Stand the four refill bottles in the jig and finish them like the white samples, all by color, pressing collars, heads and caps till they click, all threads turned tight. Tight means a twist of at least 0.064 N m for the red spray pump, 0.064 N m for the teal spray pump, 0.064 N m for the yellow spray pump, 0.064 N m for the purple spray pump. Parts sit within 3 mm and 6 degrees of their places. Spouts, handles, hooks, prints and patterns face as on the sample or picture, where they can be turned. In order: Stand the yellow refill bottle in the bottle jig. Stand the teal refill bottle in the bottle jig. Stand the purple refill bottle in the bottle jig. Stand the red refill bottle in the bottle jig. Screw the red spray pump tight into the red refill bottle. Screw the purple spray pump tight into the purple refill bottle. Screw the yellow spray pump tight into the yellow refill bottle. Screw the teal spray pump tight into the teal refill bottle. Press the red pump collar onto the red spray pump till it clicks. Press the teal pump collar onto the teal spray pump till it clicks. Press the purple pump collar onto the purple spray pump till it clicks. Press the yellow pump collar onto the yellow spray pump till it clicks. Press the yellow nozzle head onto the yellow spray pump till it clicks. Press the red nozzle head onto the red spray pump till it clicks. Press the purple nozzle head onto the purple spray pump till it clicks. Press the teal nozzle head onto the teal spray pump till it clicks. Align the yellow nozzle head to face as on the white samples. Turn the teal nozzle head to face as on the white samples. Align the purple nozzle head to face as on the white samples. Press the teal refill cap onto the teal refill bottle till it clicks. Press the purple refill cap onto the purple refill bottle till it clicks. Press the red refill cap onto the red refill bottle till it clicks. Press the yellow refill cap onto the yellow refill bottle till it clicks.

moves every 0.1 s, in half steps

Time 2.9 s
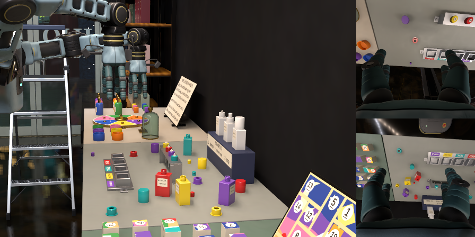C511 R456549597500600500476500597112t519434631i519566631m481566631r481434631e404487541 L464567723500600500524500403112t519566631i519434631m481434631r481566631e392523750

R498498500 L498498500
E509500
E528500
R496500500 L496500500 E547500
E551500
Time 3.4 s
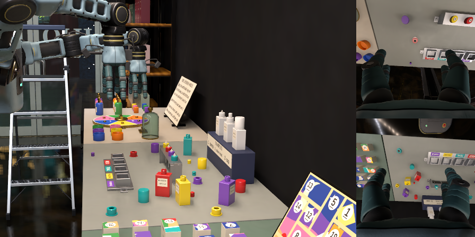C511 R456549597500600500476500597112t519434631i519566631m481566631r481434631e404487541 L464567723500600500524500403112t519566631i519434631m481434631r481566631e393523750

E537500
hold
hold
hold
hold
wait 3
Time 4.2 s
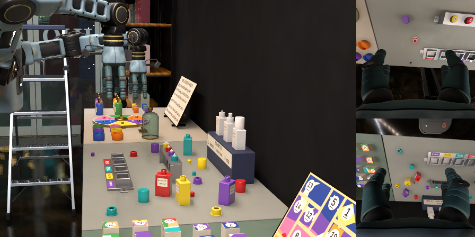C511 R456549597500600500476500597112t519434631i519566631m481566631r481434631e403487541 L463567723500600500524500403112t519566631i519434631m481434631r481566631e392523750

B507501498
B517501496
B528502493
B537503491
B544504490
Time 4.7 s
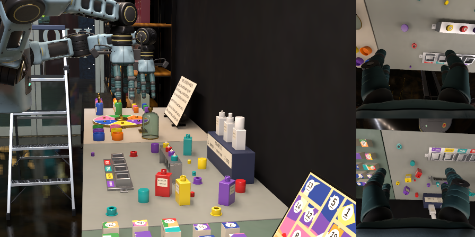C511 R465549598500600500477500597112t519434631i519566631m481566631r481434631e412487544 L474567724500600500523500403112t519566631i519434631m481434631r481566631e405523752

B548504489
B548503488
B546503489
B541503490
B534503492
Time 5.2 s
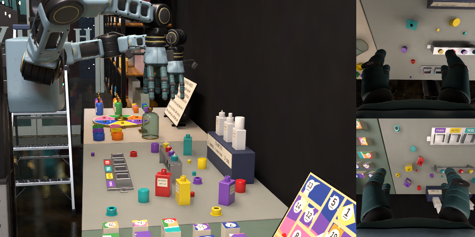C511 R488549601500600500481500598112t519434631i519566631m481566631r481434631e431487548 L502567726500600500519500402112t519566631i519434631m481434631r481566631e432523758

B524502494
B513501497
hold
hold
hold
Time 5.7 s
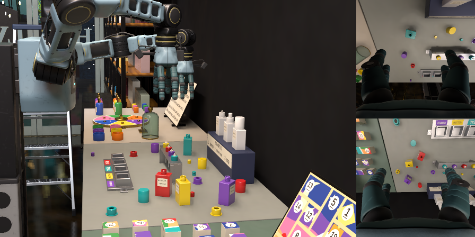C511 R493549601500600500483500598112t519434631i519566631m481566631r481434631e436487549 L509567727500600500517500402112t519566631i519434631m481434631r481566631e440523759

hold
hold
hold
hold
hold
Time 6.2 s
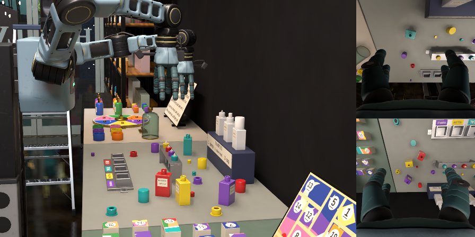C511 R494549601500600500483500598112t519434631i519566631m481566631r481434631e437487549 L510567727500600500517500402112t519566631i519434631m481434631r481566631e440523759

hold
hold
hold
hold
R487498496500478500500
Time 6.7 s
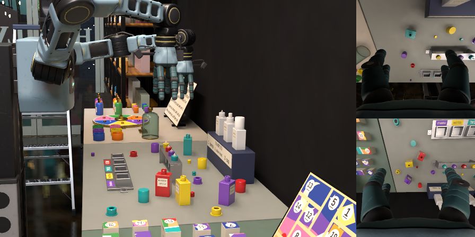C511 R493549601500600500483500598112t519434631i519566631m481566631r481434631e437487549 L509567727500600500517500402112t519566631i519434631m481434631r481566631e440523759

R473496491500454500500
R456496486500424500500
R444496482500406500500
R437494479500394500500
R433494476500388500500e479570448
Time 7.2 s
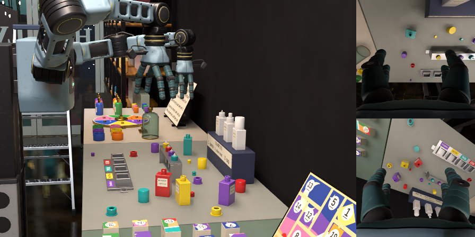C511 R486548599500600500440500580112t519434631i519566631m481566631r481434631e432494541 L509567727500600500517500402112t519566631i519434631m481434631r481566631e440523759

R430496471498388500500e480582450
R428498469498388502500e484592452
R429498467498388502500
R431500467498392502500
R442504471500410502500
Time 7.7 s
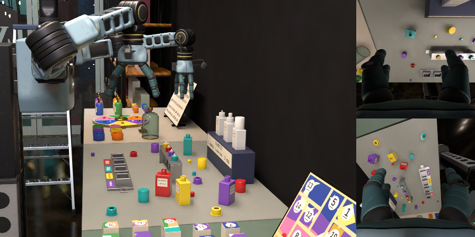C511 R469548591501600500400501498112t519434631i519566631m481566631r481434631e428516531 L509567726500600500517500402112t519566631i519434631m481434631r481566631e440523759

R455508478498430502500
R474508487498458502500
hold
hold
hold
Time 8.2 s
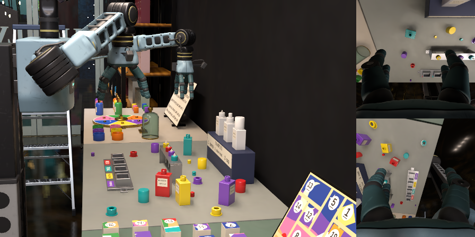C511 R464549588501600500406500466112t519434631i519566631m481566631r481434631e429528529 L509567726500600500517500402112t519566631i519434631m481434631r481566631e440523759

hold
hold
R494498499
hold
R494498501
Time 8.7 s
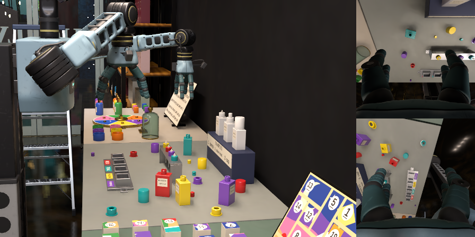C511 R464549588500600500406500466112t519434631i519566631m481566631r481434631e429528529 L509567726500600500517500402112t519566631i519434631m481434631r481566631e440523759

hold
hold
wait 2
R502502500
R511508498504502501500
R525520496506504501500
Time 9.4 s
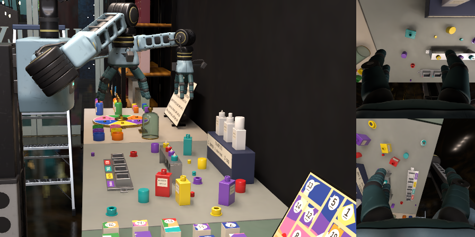C511 R465550588500600501406500467112t519434631i519566631m481566631r481434631e429528529 L509567726500600500517500402112t519566631i519434631m481434631r481566631e440523759

R540534495508506501500e510526502
R554548495506506499500e515532505
R562560497506506499500e517540505
R567572502e527544511
R566580504e528540513
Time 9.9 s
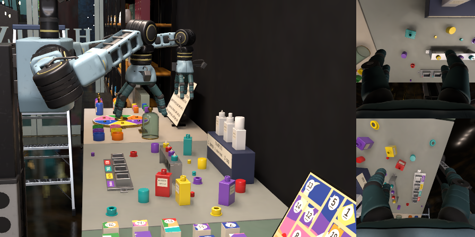C511 R478562588498600506404500471112t519434631i519566631m481566631r481434631e432536530 L509567726500600500517500402112t519566631i519434631m481434631r481566631e440523759

R562584507496498497500e532540516
R553582509494496497500e530536515
R543572510492494497500e531528518
R533556510491494496500e528522515
R521538506492494497500e520514512
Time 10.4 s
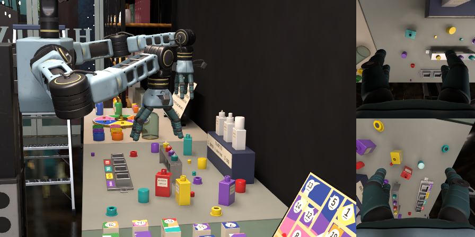C511 R489579589499600501405499467112t519434631i519566631m481566631r481434631e438543534 L509567726500600500517500402112t519566631i519434631m481434631r481566631e440523759

R509520504e513506508
R502508502
hold
hold
R513512504t500507500i500493500m500493500r500507500
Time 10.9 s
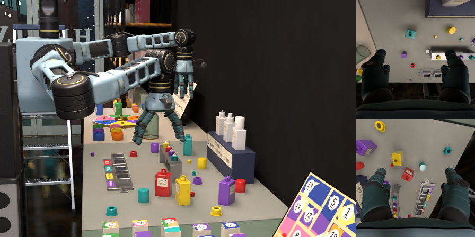C511 R490580589500600500406500466112t519434631i519566631m481566631r481434631e440543534 L509567726500600500517500402112t519566631i519434631m481434631r481566631e440523759

R533528510t500512500i500488500m500488500r500512500
R556548518t500511500i500489500m500489500r500511500
R567562522t500511500i500489500m500489500r500511500
R565576522t500511500i500489500m500489500r500511500
R554582518t500511500i500489500m500489500r500511500
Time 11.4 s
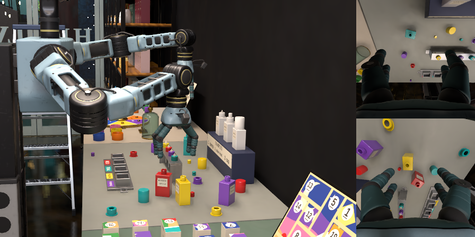C511 R503593593499600500406499466079t519453631i519549632m481549632r481451632e447553541 L509567726500600500517500402112t519566631i519434631m481434631r481566631e440523759

R534576512t500509500i500489500m500489500r500510500
R517562505t500504500i500493500m500493500
R506538501t500518497i500473496m500473496r500527496
R500518500t500504499i500494499m500494499r500506499
Rt500498500i500503500m500503500r500498500
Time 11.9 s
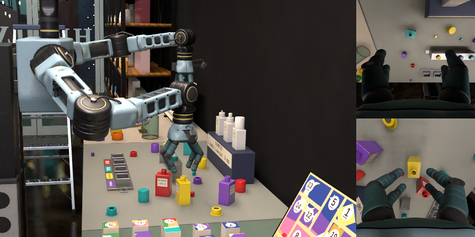C511 R506603594499600500406500466047t519467630i519530630m481530630r481470630e449558545 L509567726500600500517500402112t519566631i519434631m481434631r481566631e440523759

hold
hold
Ri500503500m500503500r500497500
R498502500t500505500i500495500m500495500r500505500
R500512498500502500500i500495500m500495500r500505500
R502524498500504500500t500505500
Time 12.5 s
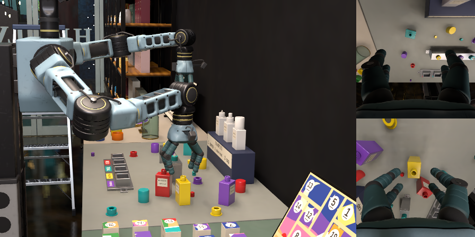C511 R506604594500600500406500467055t519464631i519536631m481536631r481465631e448558545 L509567726500600500517500402112t519566631i519434631m481434631r481566631e440523759

R504534499500506500500t500503499i500495499m500495499r500505499
R504542499500508498500t500501500i500499500m500499500r500501500
R504542499t500501500i500499500m500499500
R502538498500504500500
R500528498
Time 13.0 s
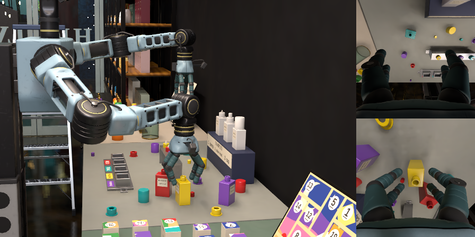C511 R508613594500600500404500471050t519467631i519533631m481533631r481467631e448560546 L509567726500600500517500402112t519566631i519434631m481434631r481566631e440523759

R498518500500502500500
hold
hold
hold
Rt500502500i500498500m500498500r500503500
R498500502498502500500t500505500i500495500m500495500r500505500
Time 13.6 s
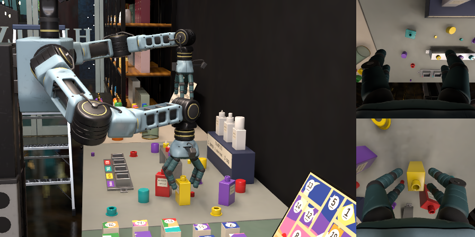C511 R508615594500600500404500472048t519468631i519532631m481532631r481468631e448561546 L509567726500600500517500402112t519566631i519434631m481434631r481566631e440523759

Ri500495500m500495500r500505500
Rt500505500i500495500m500495500r500505500
R498498500t500505500i500495500m500495500r500506500
Rt500505500i500495500m500495500r500506500
Rt500505500i500495500m500495500r500506500
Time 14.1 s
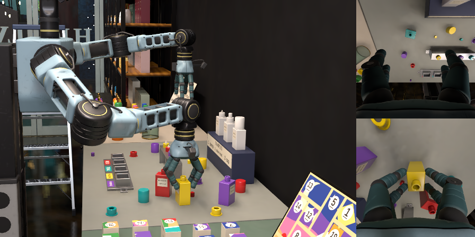C511 R508616594500600500404499472033t519476631i519525631m481525631r481476631e448561546 L509567726500600500517500402112t519566631i519434631m481434631r481566631e440523759

Rt500505500i500495500m500495500r500506500
Rt500499500i500499500m500499500r500503500
Rt500505498i500491497m500491497r500509497
R498498500t500511496i500481493m500481493r500518493
Rt500518494i500473489m500472489r500527489
Rr500526489
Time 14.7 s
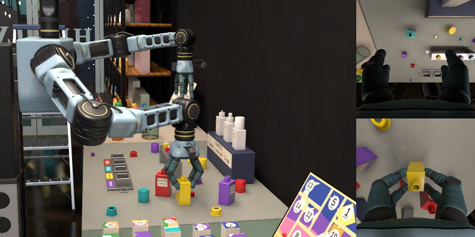C511 R508616594500600500404499472028t519478630i519523631m481523631r481479631e448561546 L509567726500600500517500402112t519566631i519434631m481434631r481566631e440523759

Rm500474490
hold
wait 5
R498470502500502498500 L509510516500480500500t500492500i500508500m500508500r500492500
R495440503 L521524528500456500500t500488500i500512500m500512500r500488500
R493408507500504500500 L528554535500428500500t500489500i500512500m500512500r500488500
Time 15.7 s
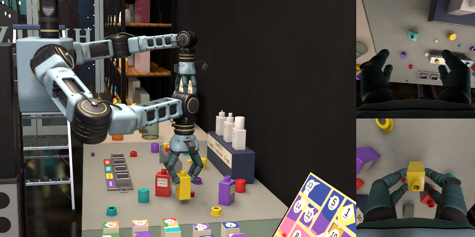C511 R508609594500600500404500473028t519478630i519523631m481523631r481479631e448560546 L512570729499600500533500406098t519557631i519442631m481442631r481558631e441523758

R485390516 L525580533500410500500t500489500i500511500m500511500r500489500
R474386530500504500500 L518602524500398498500t500489500i500511500m500511500r500489500
R460394544e524462500 L509610516500394498500t500489500i500511500m500511500r500489500
R440420563500504500500e526454501 L503612509500392498500t500491500i500511500m500511500r500489500
R428450577e528460505 L499608506502396498500t500496500i500507500m500507500r500493500
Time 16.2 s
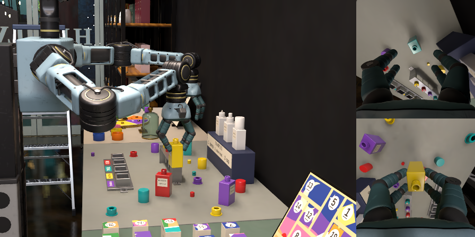C511 R500588603501600499403501476028t519479630i519523631m481523631r481479631e452553545 L516593733499600500590500456068t519542631i519458631m481458631r481542631e442532757

R418484587502504502500e528478515 L500592502500414498500t500497500i500503500m500503500r500497500
R415508591e528500525 L498570502500434498500t500494499i500508499m500508499r500492499
R415522593502504502500e530516536 L498540500500462500500t500487499i500518498m500518498r500482498
R415528593e535518543 Lt500496500i500506500m500506500r500494500
R415530593502504502500e540518552 Lt500505500i500495500m500495500r500505500
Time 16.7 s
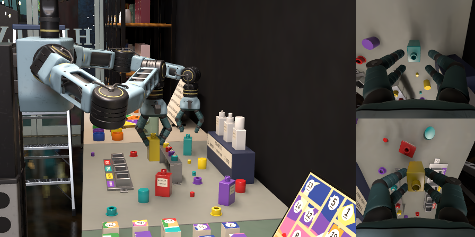C511 R482591622501600500402501479028t519479630i519523631m481523631r481479631e458552550 L516604734499600500600501493047t519533631i519470631m481470631r481530631e443538756

R413530590e543512556 L496498499500500498500
R415530591502504502500e543516567 Lt500505500
R415530591e546510575 L498498502
R415532591502504500500e540518582
R418532587e533526589
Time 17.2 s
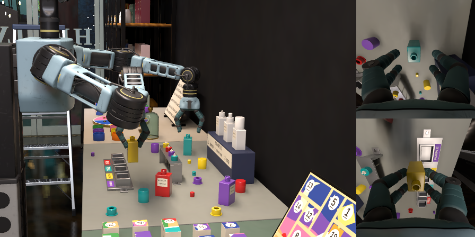C511 R464598642500600500402500481028t519479630i519523631m481523631r481479631e468555565 L516604734500600500600500493062t519540631i519461631m481461631r481539631e443538756

R430532573502504500500e525520579
R446530555e519508562
R468520531e512498535
Re505496515
hold
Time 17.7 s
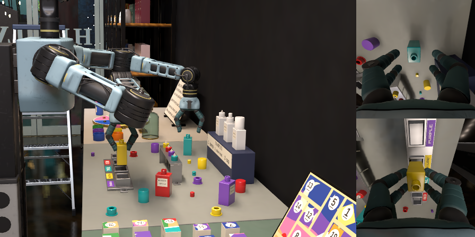C511 R456603652500600500401500483028t519479630i519523631m481523631r481479631e472557578 L516604734500600500600500493063t519540631i519461631m481461631r481539631e443538756

hold
hold
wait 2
L496498497
R498500498 L494498497
hold
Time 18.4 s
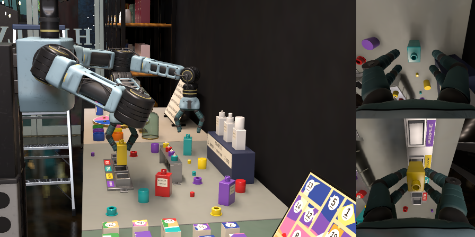C511 R456603652500600500401500483028t519479630i519523631m481523631r481479631e472557578 L516604734500600500600500493063t519540631i519461631m481461631r481539631e443538756

hold
hold
R494504497
R491514496
R491528496500498500500
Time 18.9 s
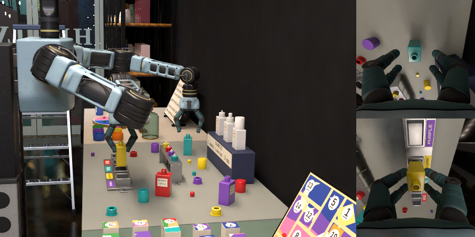C511 R455605651500600500402500483028t519479630i519523631m481523631r481479631e472558577 L515604734500600500600500493063t519540631i519461631m481461631r481539631e442538756

R494538497
R496540497
R498536498
R498528498
R498520498
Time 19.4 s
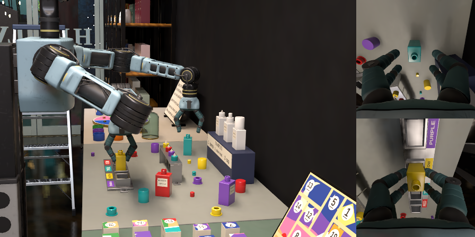C511 R455613651500600500402500482028t519479630i519523631m481523631r481479631e470561576 L515604734500600500600500493063t519540631i519461631m481461631r481539631e442538756

hold
hold
hold
hold
R498498498500502500500t500508498i500487496m500486496r500514496 L496508497t500495500i500505500m500505500r500495500
R498496498t500501500i500501500m500499500r500499500 L496518497
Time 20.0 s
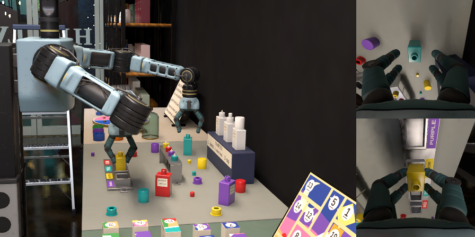C511 R455614651500600500402500482029t519478631i519523631m481523631r481478631e470561576 L515605734500600500600500493058t519537631i519463631m481463631r481537631e442538756

R498488498t500498500i500502500m500502500r500498500 L494530497500498500500t500495500i500505500m500505500r500495500
R498476500498502500500t500496500i500504500m500504500r500496500 L494536497t500495500i500505500m500505500r500495500
R498464500t500489500i500510500m500510500r500489500 L494538497t500495500i500505500m500505500r500495500
R498458500t500488500i500511500m500511500r500488500 L494534497t500495500i500505500m500505500r500495500
R498462500t500492500i500508500m500508500r500491500 L496526499t500495500i500505500m500505500r500495500
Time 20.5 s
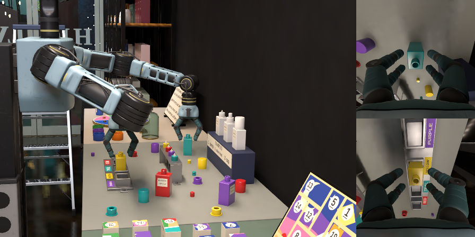C511 R455607651500600500401500483051t519466631i519533631m481533631r481467631e471559577 L515613733500600500600500494044t519530631i519470631m481470631r481530631e443541755

R498468500i500503500 L496518497t500495500i500505500m500505500r500495500
Ri500501500m500501500 L498512498t500495500i500505500m500505500r500495500
R496492497 Lt500495500i500505500m500505500r500495500
L498502500t500495500i500505500m500505500r500495500
Lt500495500i500505500m500505500r500495500
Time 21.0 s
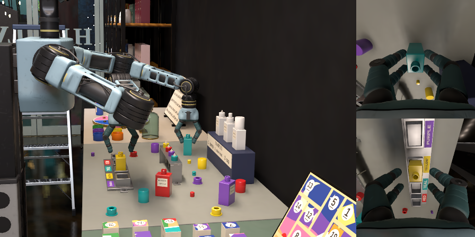C511 R455604651500600500401500483053t519465631i519535631m481535631r481465631e471558578 L515615733500600500600500494032t519523631i519476631m481476631r481524631e443542755

Lt500501500i500499500m500499500r500495500
Lt500494498i500509497m500509497r500491497
Lt500487495i500520493m500519493r500482493
R500496498t500495500i500505500m500505500r500496500 L494496497t500482493i500527489m500528489r500475489
R514480490502504500500 L485476491500498500500r500476490
